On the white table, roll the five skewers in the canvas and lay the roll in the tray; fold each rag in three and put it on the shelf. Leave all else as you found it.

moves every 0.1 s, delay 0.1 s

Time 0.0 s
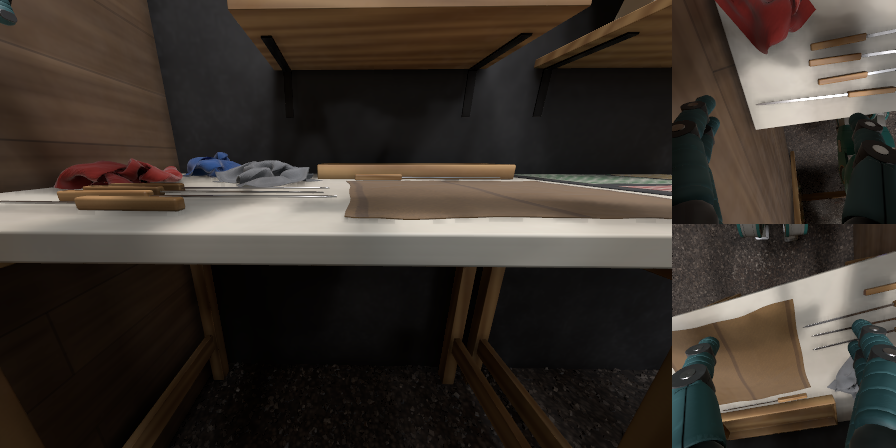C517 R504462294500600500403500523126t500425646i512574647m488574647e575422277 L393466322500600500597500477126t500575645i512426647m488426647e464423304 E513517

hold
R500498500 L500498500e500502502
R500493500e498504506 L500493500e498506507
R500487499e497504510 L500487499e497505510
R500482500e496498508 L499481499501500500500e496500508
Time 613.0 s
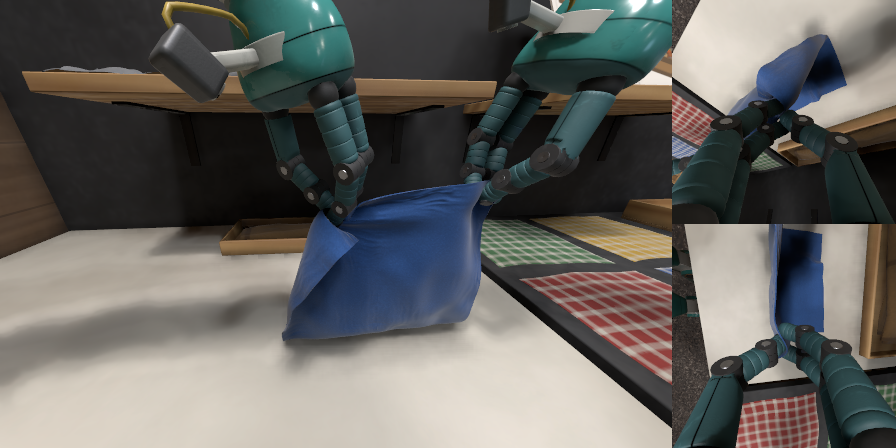C522 R537517302472595509491488599000t500497645i512502648m488502646e611429260 L499519298526596514420513559000t500505646i512493648m488500647e411477278 E495522

R501517485494500499500 L501518484493500499500
R501518484493500499500 L502518484493500499500
R501517484494500500500e501511506 L502517485494500499500
R502517485494500500500e503511505 L502517485494500500500
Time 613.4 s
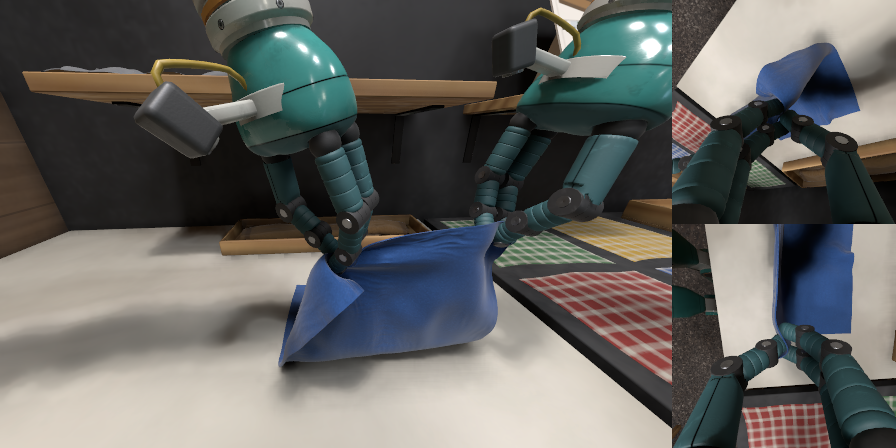C522 R537524295472596501490496599000t500497645i512503648m488502647e611432263 L499526292527596506420519557000t500505646i512493648m488500647e410482277 E495522

R502517485494500499500 L502517484494500500500
R502517484493500499500 L501516484494500499500
R501516484494500500500 L501516484494500499500
R501517484494500500500 L501518484494500500500
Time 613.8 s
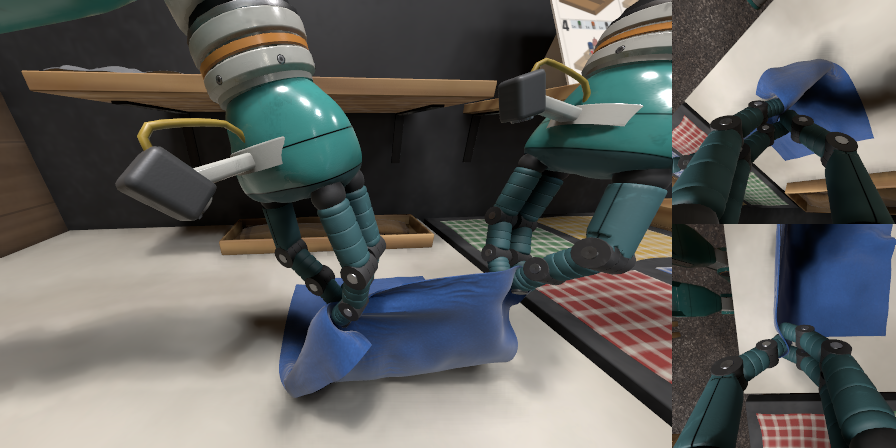C522 R538532287473596491490507599000t500497644i512503648m488502647e611435265 L500534284528596496421526555000t500505646i512493648m488500647e410488276 E495522

R502517485494500499500 L502518485494500500500
R502518485494500499500t500523486m500481489 L502517485494500499500
R501518484495500500500 L501517484494500499500
R501517484495500500500 L501517484495501499500
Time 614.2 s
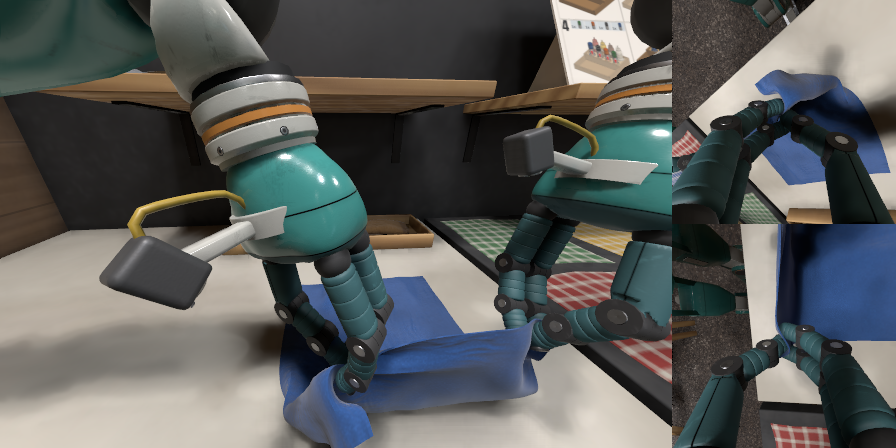C522 R538539281474595484490514598000t500498644i512503648m488502647e610439268 L501541278529595488421531553000t500505646i512493648m488500647e410494275 E495522

R502517485495500499500 L502517485495500500500
R502517485495500499500 L502517485495500500500
R502518485495500500500e501516506 L501517485495500499500
R502517486495501500500e502517505 L501515486495500499500
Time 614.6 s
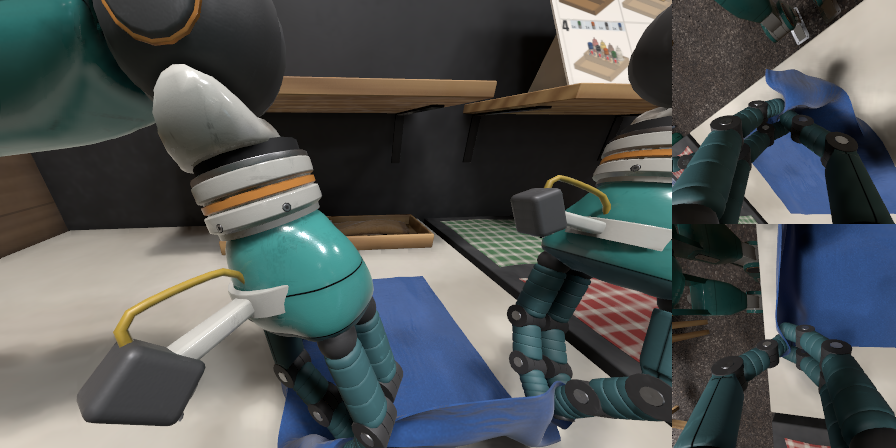C522 R539546274475594476490522597000t500498644i512503648m488502647e610444271 L501549271530594481421535551000t500505646i512493648m488500647e410500273 E495522

R501513489496501500500 L501512489
R500509493498500500500 L501507493498500500500
L500503496
R500501499
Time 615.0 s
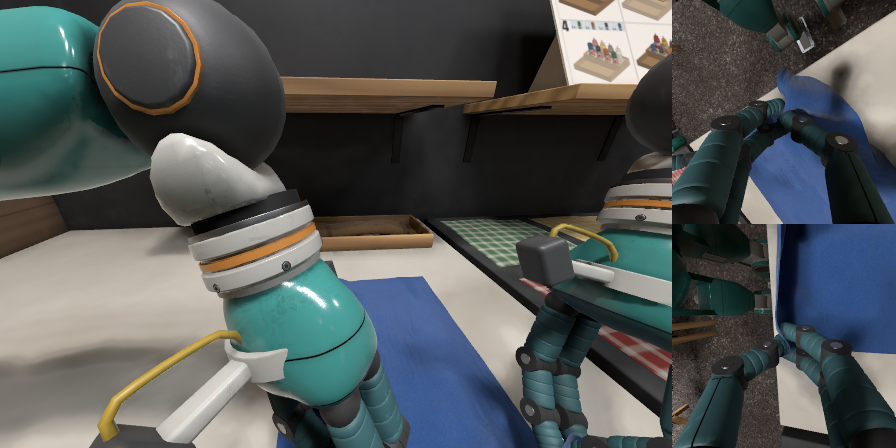C522 R539551271475593473491526596000t500498644i512503648m488502647e609447273 L502552267530593477421537549000t500505646i512493648m488500647e410503271 E495522

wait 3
Rt500521487i500479488m500483490 Lt500488494i500513494m500508496
Rt500508494i500492493m500495495 Lt500499497i500503496m500497498
Rt500487500i500512498m500512499 L500500500t500514499i500489498m500484500
Rt500478501i500518498m500519500 Lt500521500i500482499m500479500
